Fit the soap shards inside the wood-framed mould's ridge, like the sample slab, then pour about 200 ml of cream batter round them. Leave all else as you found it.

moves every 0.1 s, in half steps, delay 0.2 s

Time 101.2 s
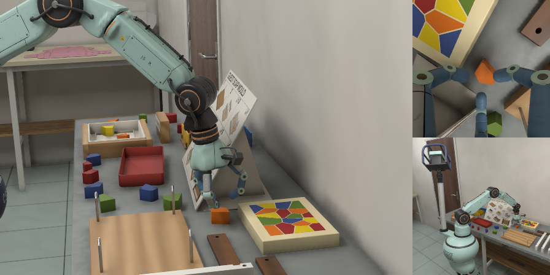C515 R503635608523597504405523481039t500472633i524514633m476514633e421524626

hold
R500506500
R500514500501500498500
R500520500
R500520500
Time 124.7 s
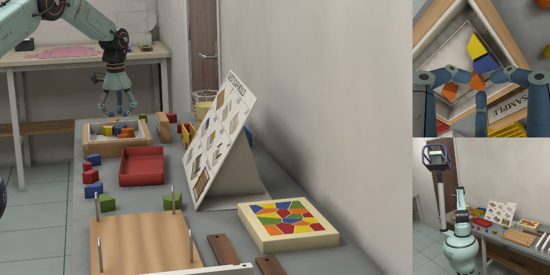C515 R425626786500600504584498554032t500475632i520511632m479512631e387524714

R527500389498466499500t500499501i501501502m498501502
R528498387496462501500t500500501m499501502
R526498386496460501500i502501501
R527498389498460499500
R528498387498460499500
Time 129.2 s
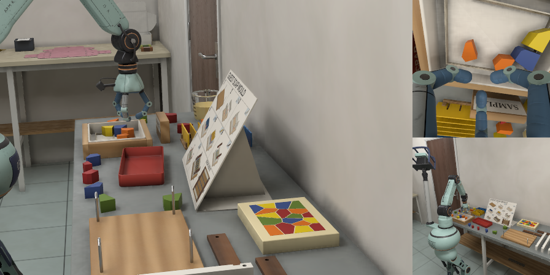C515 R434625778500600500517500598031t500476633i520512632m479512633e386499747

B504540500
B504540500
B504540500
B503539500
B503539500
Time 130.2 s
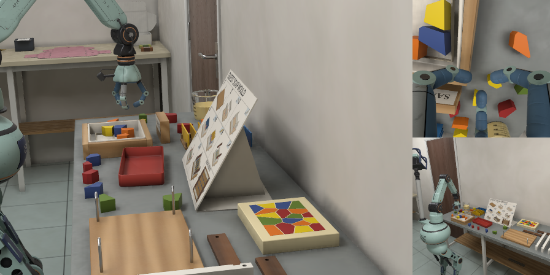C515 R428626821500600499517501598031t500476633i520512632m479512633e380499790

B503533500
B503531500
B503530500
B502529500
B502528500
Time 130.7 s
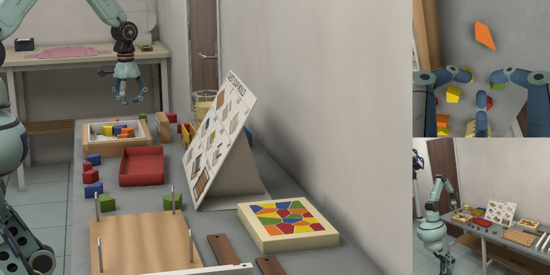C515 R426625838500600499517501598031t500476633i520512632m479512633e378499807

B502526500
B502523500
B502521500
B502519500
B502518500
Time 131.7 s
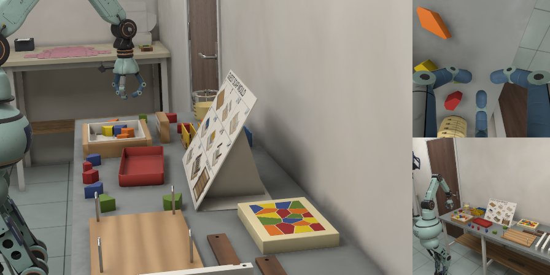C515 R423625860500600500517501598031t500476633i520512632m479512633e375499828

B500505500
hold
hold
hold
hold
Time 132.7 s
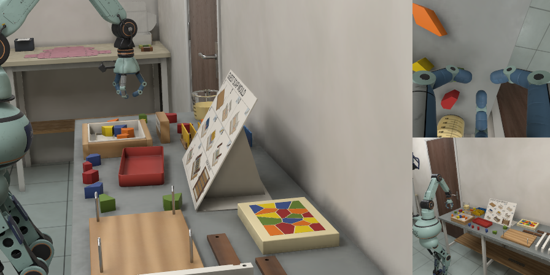C515 R425626860500600500517500598032t500476633i520512632m479512633e375500830

R537512469
R531514473
R525520477
R519526483
R512526490
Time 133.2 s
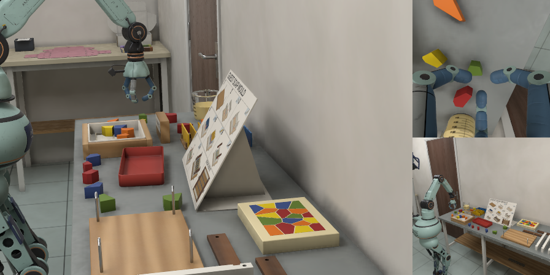C515 R434628853500600500517500598032t500476633i520512632m479512633e380503827

R506524494
R503514497
hold
hold
R497508501503508499500
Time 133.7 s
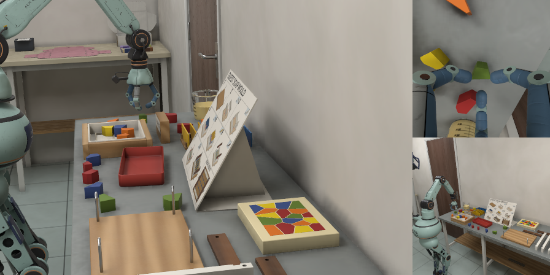C515 R436634851500600500517501598032t500476633i520512632m479512633e384507827

R499516502503514499500
R500518500
R500518500
R500518500
R500514500
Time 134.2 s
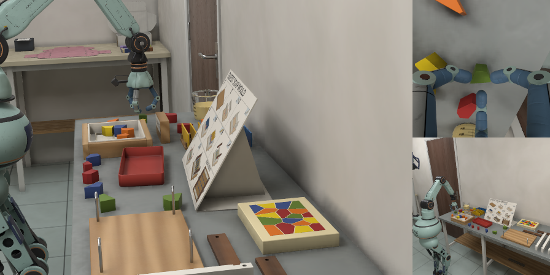C515 R436637851500600501523499597032t500476633i520512632m479512633e386508828

R500510500
R500508500
hold
hold
Rt500506500i496498501m505497500
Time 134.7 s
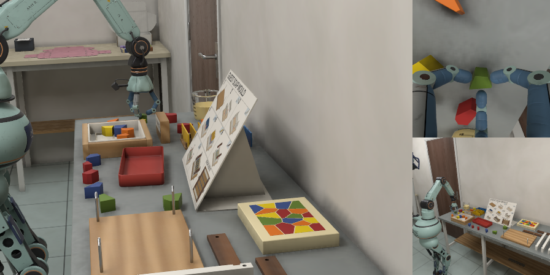C515 R436640851500600501523499597032t500476633i520512632m479512633e387510828

hold
Ri496498500
Rt500504500i495497500m505497500
Rt500503500i495497500m505497500
Rt500499499i498499499m501499499
Rt500502497i496497496m504497496
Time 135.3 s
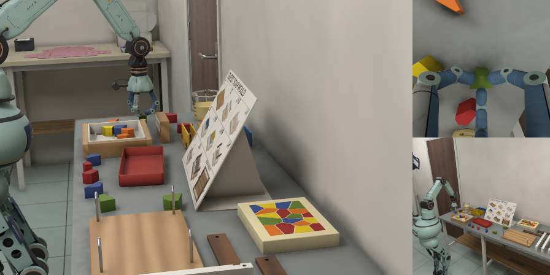C515 R436640851500600501523499597021t500482633i517510634m484509634e387510828

Rt500503497i494497495m506497495
Ri495497496m506498496
hold
hold
R500496500
R500492500
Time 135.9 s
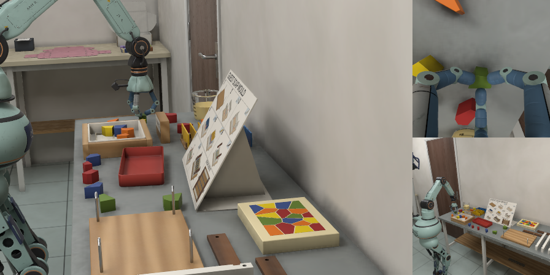C515 R436640851500600501523499597021t500481633i516509633m484509633e387510828

R500486500
R500480500
R500472500
R500468500
R500468500
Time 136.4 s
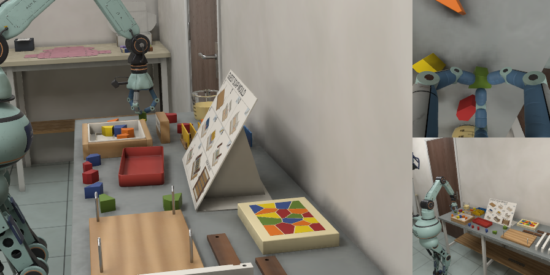C515 R436637851500600501523499597021t500481633i516509633m484509633e385508827

R500472500
R500484500
hold
R500500500
hold
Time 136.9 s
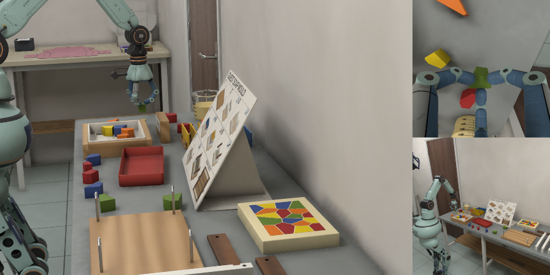C515 R436630851500600501523499597021t500481633i516509633m484509633e382504826

R500498500500502500500
R501484498500506500500
R500470494500512500500
R499458485500520500500
R497452473500528500500
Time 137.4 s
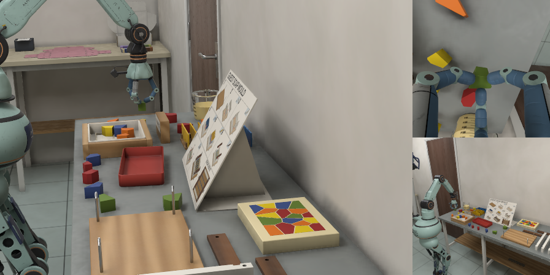C515 R436627850500600501528499596021t500481633i516509633m484509633e381503825

R497454456500536500500
R494462440499544502500
R492472427499554502500
R491484418499560502500
R491492407499570502500
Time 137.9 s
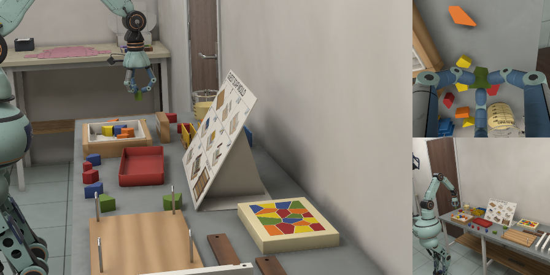C515 R434616837500600501562499578021t500481633i516509633m484509633e374495817

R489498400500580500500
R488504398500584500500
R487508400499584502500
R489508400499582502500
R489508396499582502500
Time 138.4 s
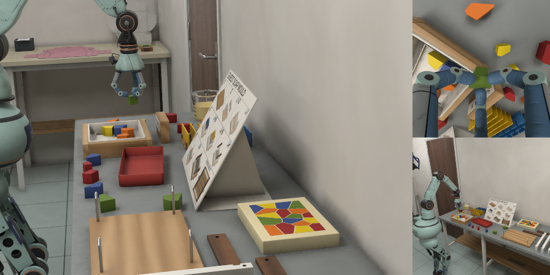C515 R431616810500600502599500515021t500481633i516509633m484509633e372491805

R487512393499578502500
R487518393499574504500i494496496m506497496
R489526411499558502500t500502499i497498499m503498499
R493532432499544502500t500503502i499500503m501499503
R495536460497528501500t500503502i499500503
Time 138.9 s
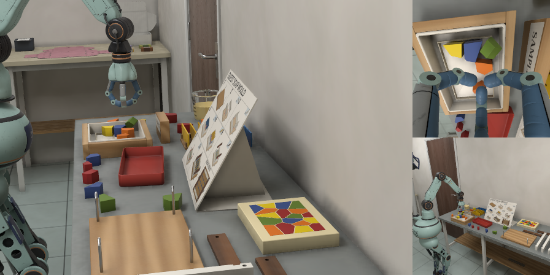C515 R429619784499600503587502452011t500484631i511506630m490506629e373492795

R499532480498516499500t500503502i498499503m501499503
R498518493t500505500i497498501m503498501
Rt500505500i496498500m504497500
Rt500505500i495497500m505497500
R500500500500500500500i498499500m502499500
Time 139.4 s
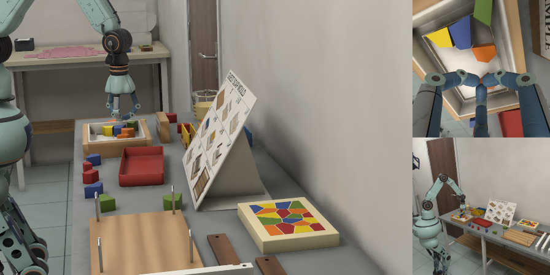C515 R428626776500600503577502436002t500491633i508505633m492504633e377496790

R502498507t500487499i512507499m488507499
R503494516t500482500i516509499m484509499
R506494536498500499500t500483499m485509499
R511496559t500491500i509505500
R512498572498500499500
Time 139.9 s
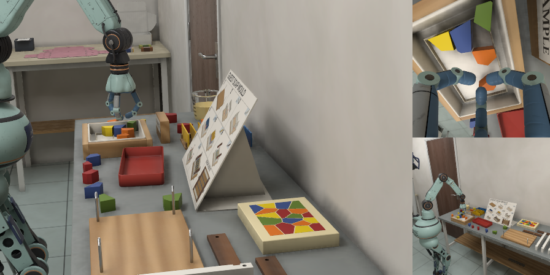C515 R429626780500600502576502436030t500476633i520511633m481511633e377495792

R513498577498500499500
R511498564498500499500
R509498546
R505500523
hold
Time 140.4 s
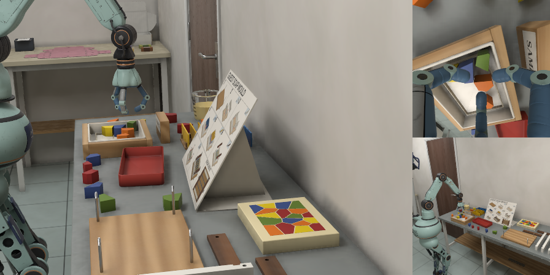C515 R432625797500600500576500435038t500473633i523513633m477514633e377495801

R500500500
hold
Rt500502500i499500500m501499500
R500500500500506500500t500502499i498499499m502499499
R499504502500514500500t500504498i495497498m504497498
R501506503500530500500t500501500i499499500m501499500
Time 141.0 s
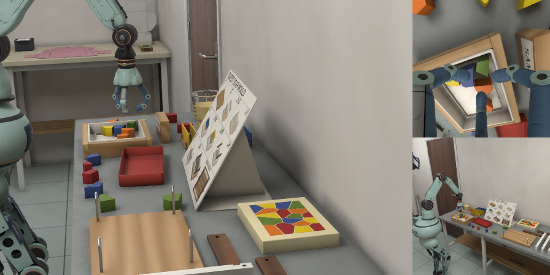C515 R432625798500600500576500435037t500474633i523513633m477513632e378495801

R501508503500550500500t500502499i497498499m503498499
R501508503498560499500t500499501i501501501m499501501
R501508504498562499500t500501499i498499499m502499499
R501508503500550500500t500499501i501501501m499501501
R501506503500534500500t500501499i498499499m502499499
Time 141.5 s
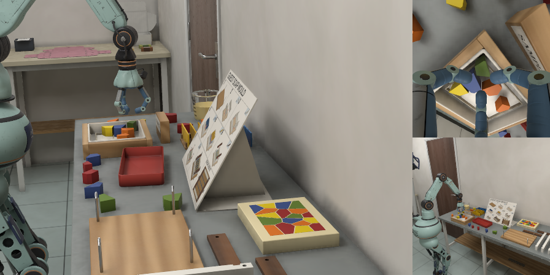C515 R432627799500600499539499408031t500476632i520512632m480512632e379496802

R500504500500520500500t500503499i496497498m504497498
Rt500501500i499499500m501499500
R500500500t500503500i497498499m503498499
Rt500499501i502501502m498501502
hold
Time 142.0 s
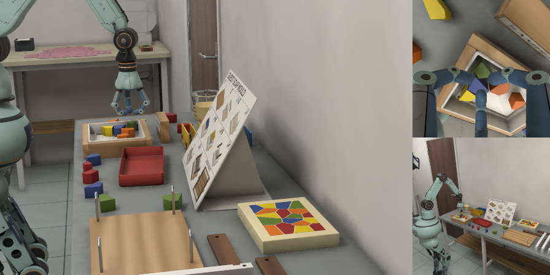C515 R432628799500600500522500403025t500479632i517510631m483510631e380497802

R500506500501500498500t500499501
R500512500501498496500m499501501
R498518499
R500520500
R500520500
R500516500
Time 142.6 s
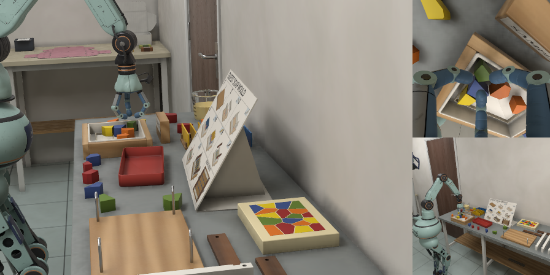C515 R432631800502600500523500403028t500478633i519511632m481511633e381499801

R500512500
R500508500
R500506500
hold
hold
